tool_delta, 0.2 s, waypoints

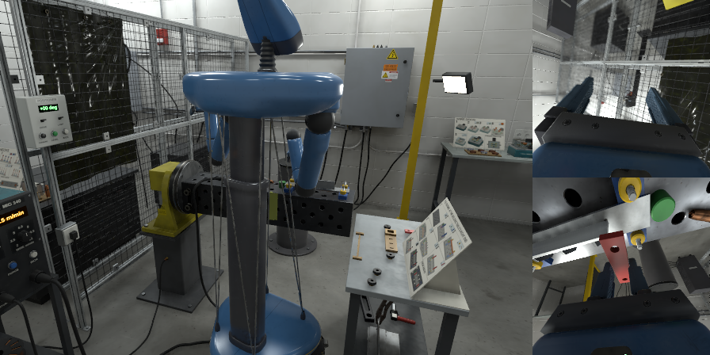R 192 518 1750, 20 89 41, -91 2 41, 28. L -400 240 1968, -42 42 80, -89 0 -46, 94. Base. Camera 791, 0 31 95, 100 -1 0

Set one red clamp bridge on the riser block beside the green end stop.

R529531504494500492473 L500500499 B500500500
